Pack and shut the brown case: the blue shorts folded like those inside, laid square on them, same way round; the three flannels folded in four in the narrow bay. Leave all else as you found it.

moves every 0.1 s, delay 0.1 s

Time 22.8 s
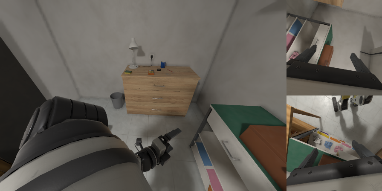C536 R592588211500600500443500582110e592533140 L537605313581517556514402510110e417591269 E555535

B547497432
B543498437
B539498442
B536498448
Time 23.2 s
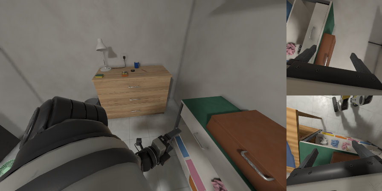C536 R592588211500600500443500582110e592533140 L537605313581517556514402510110e418591270 E555535

R500500500 B531499455
L499500500 B526499462
R499500500 B521499470
B516500478
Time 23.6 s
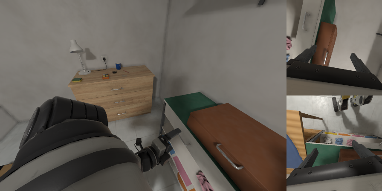C536 R592588211500600500443500582110e592533139 L536605313581517556514402510110e420591273 E555535

R500500500 B510500486
R499500501 L499500501500499500500 B504500494
B500500498
R500500500 B500500498
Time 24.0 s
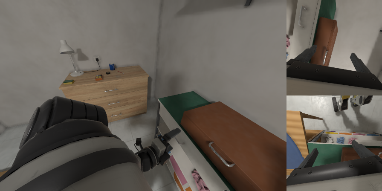C536 R592589212500600500443500582110e592533139 L536605313581517556514402510110e420591273 E555535

B502500497
L500500500 B504500495
B505500493
B506500492
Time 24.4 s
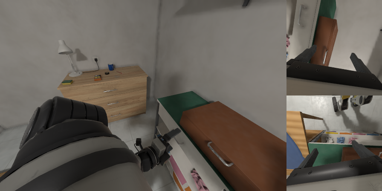C536 R592589212500600500443500582110e592533140 L536605313581517556514402510110e420591272 E555535

B507500491
B507500490
B508500489
B508500488
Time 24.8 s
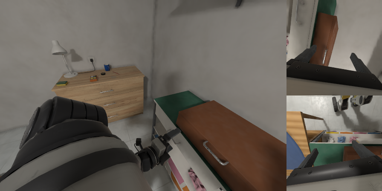C536 R592589212500600500443500582110e592533140 L536605313581517556514402510110e420591272 E555535

B509500487
B509500487
B510500486
B510500485
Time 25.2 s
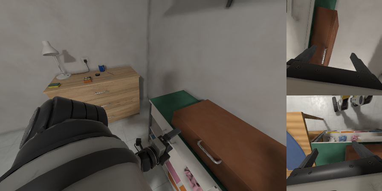C536 R592589212500600500443500582110e592533140 L536605313581517556514402510110e420591272 E555535

B510500485
B510500485
B511500485
B511500485
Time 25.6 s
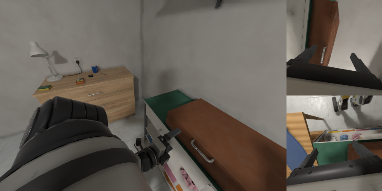C536 R592589212500600500443500582110e592533140 L536605313581517556514402510110e420591272 E555535

B510500485
B509500486
B509499486
B509499487
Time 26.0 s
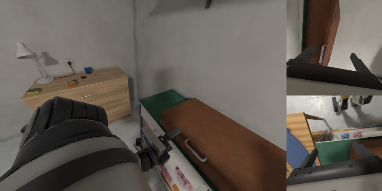C536 R592589212500600500443500582110e592533140 L536605313581517556514402510110e420591272 E555535

B509500488
B508500489
B507500490
B506500491
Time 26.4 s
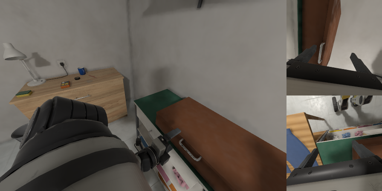C536 R592588212500600500443500582110e592533140 L536605313581517556514402510110e420591272 E555535

B505500492
L500500500 B505500493
B504500495
B502500496
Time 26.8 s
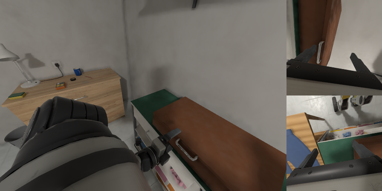C536 R592589212500600500443500582110e592533140 L536605313581517556514402510110e420591272 E555535

B501500498
hold
B501500499
B502500498
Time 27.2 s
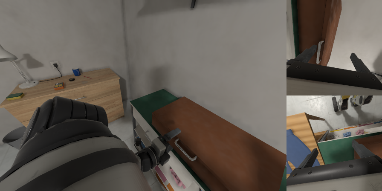C536 R592589212500600500443500582110e592533140 L536605313581517556514402510110e420591272 E555535

B502500497
B503500495
B504500494
B505500494
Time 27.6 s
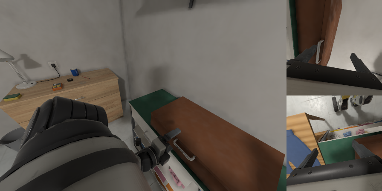C536 R592588212500600500443500582110e592534140 L536605313581517556514402510110e420591272 E555535

B505500494
B505500493
B504500493
B504500493
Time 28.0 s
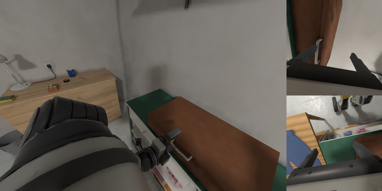C536 R592589212500600500443500582110e592533140 L536605313581517556514402510110e420591272 E555535

B504500494
B504500495
B503500496
B502500497
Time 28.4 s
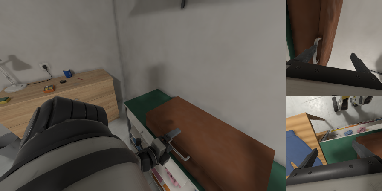C536 R592589212500600500443500582110e592533140 L536605313581518557514402510110e420591272 E555535

B501500498
hold
hold
L500500500500500500500 E499500
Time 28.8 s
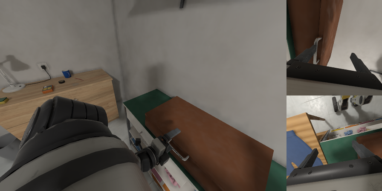C536 R592588212500600500443500582110e592534140 L536605313580518557515402510110e420590273 E555535

E486502
E459506
E425512
E396516
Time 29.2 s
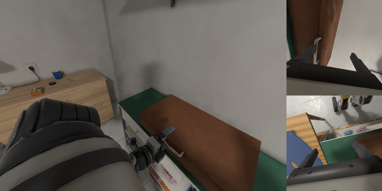C536 R593588221500600500435500576110e601533149 L527605316574518564514402512110e416590265 E549536

E380519
E380519
E398516
E430511
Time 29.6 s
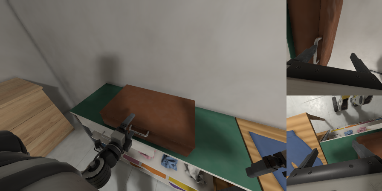C541 R586587268500600500406500535110e627532209 L482603320534518592507402517110e410588220 E520540

hold
hold
hold
hold
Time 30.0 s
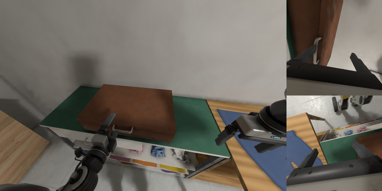C543 R578586283500600500402500518110e629531232 L466602315517518597504402518110e413588205 E510542

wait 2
L500500498500500500480
L500501491500499500500
L500502490
L500501495
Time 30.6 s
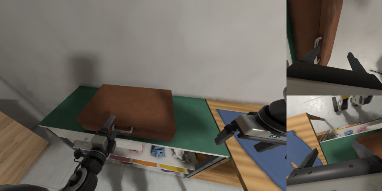C543 R578586283500600500402500518110e629531232 L466602314516518597504402518090e414587202 E510542

hold
hold
hold
L501510499501503499465
